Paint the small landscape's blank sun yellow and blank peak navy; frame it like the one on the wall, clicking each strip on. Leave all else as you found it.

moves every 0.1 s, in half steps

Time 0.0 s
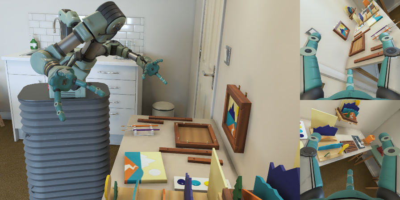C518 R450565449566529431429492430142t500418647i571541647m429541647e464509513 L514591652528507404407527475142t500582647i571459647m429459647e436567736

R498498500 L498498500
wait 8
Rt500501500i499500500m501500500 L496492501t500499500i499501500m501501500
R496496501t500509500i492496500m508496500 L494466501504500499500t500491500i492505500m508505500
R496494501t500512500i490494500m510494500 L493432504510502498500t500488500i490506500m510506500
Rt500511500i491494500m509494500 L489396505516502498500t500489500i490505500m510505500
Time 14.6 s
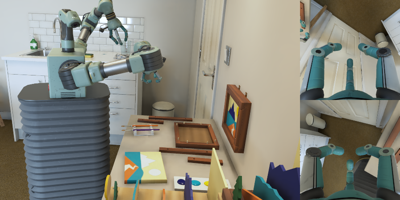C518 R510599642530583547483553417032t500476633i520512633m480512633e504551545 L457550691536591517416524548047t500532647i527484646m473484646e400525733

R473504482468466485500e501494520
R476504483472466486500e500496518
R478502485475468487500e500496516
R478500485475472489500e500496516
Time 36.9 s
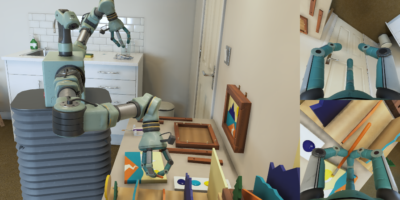C518 R511631447512587452403501477004t500485633i506505632m494505632e447577434 L464550660536591518416524548047t500532647i527484646m473484646e406524703

R501498531
R509498529
R514498525
R517496519
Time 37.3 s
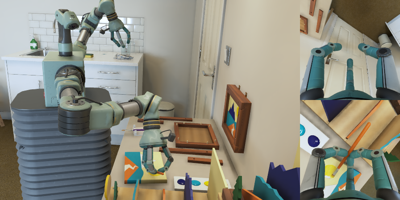C518 R512631452512587452403500477004t500485633i506505632m494505632e451576435 L464550660536591518416524548047t500532647i527484646m473484646e406524703

R523496511
R526496504
R528496496
R528496487
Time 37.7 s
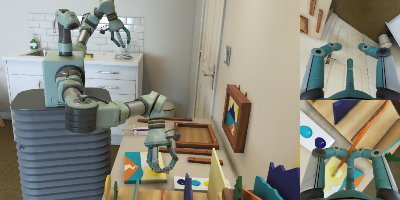C518 R517631453512587452403500477004t500485633i506505632m494505632e455575437 L464550660536591518416524548047t500532647i527484646m473484646e406524703

R520496481
R513496478
R505496485
hold
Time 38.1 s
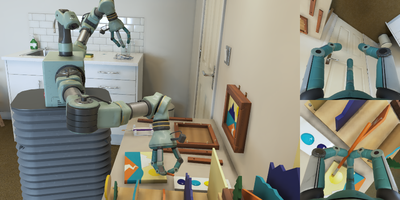C518 R520631449512587452403500477004t500485633i506505632m494505632e456575437 L464550660536591518416524548047t500532647i527484646m473484646e406524703

hold
hold
R497476503
R496456507500498500500
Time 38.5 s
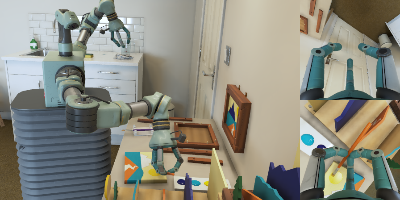C518 R520630449512587452403500477004t500485633i506505632m494505632e455575437 L464550660536591518416524548047t500532647i527484646m473484646e406525703

R492444535504488499500
R485448569508476500500
R480462601513466501500
R478474618515460503500
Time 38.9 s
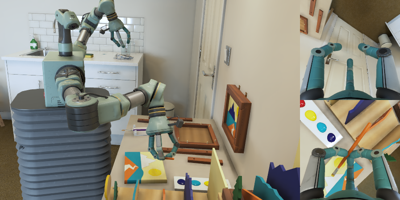C518 R518622459517589457406502465004t500485633i506505632m494505632e456574437 L464550660536591518416524548047t500532647i527484646m473484646e406524703

R477484624515458503500
R476486625515456503500
R476490625515456505500e539480520
R476492625516456507500
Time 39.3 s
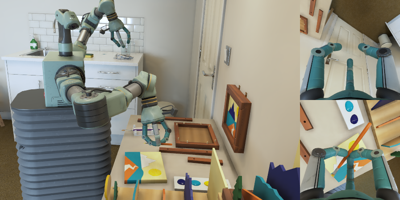C518 R514620484526593473420504440004t500485633i506505632m494505632e461572440 L464550660536591518416524548047t500532647i527484646m473484646e406524703

R477494624516456507500
R477498624514456509500
R477502624514456509500
R477504624514456509500
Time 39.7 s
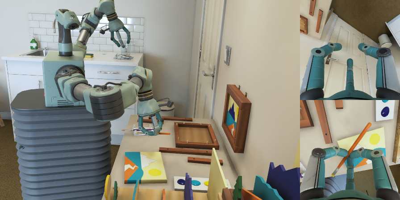C518 R510620506526596488439506421004t500485633i506505632m494505632e472568446 L464550660536591518416524548047t500532647i527484646m473484646e406524703

R477506624515456511500
R477508624513456511500e576490562
R478514626513456511500e578494570
R478516626511456512500
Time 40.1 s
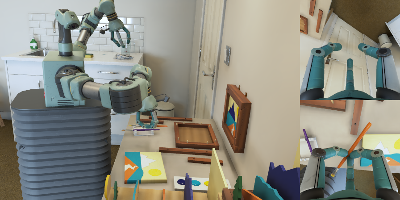C518 R506623528521598501462509408004t500485633i506505632m494505632e485566456 L464550660536591518416524548047t500532647i527484646m473484646e406524703

R479520624511456512500
R479522624509456514500
R479524624509458514500
R480526626508458515500
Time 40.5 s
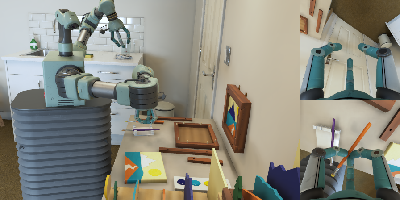C518 R503627551511599510486512402004t500485633i506505632m494505632e498569472 L464550660536591517416524548047t500532647i527484646m473484646e406524703

R480528626508456515500
R479530622506456515500
R481526605505462513500
R484520584504472509500
